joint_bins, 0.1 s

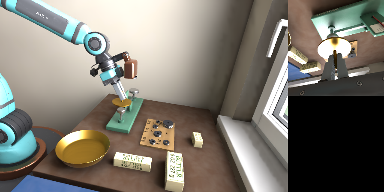R joints -25 -15 128 -8 39 15, 536 204 147, 46 13 -88, -26 97 0, 7. Camera 887 -356 435, -38 84 -39, 89 45 9

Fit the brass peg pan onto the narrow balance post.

128 128 128 128 128 128 1
